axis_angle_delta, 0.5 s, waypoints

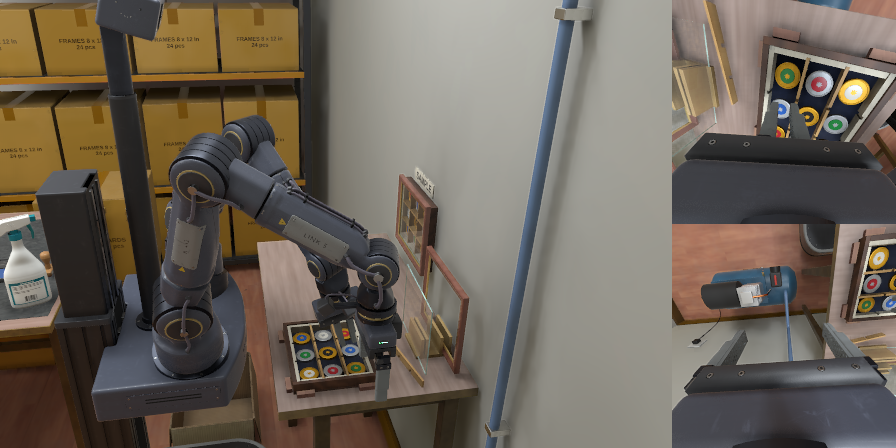R 399 -380 202, 0 0 -100, 0 100 0, 110. L 410 -114 76, 23 5 -97, -97 -10 -23, 16. Base. Camera 179 -1153 876, 17 89 -43, 98 -18 1

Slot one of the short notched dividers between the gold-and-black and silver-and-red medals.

right position: 0.0 0.0 0.0; rotation: -0.59 -0.80 0.15 0.1
left position: 10.0 -2.9 -0.6; rotation: 0.08 -0.94 0.33 15.8
base: 0.0 0.0 0.0
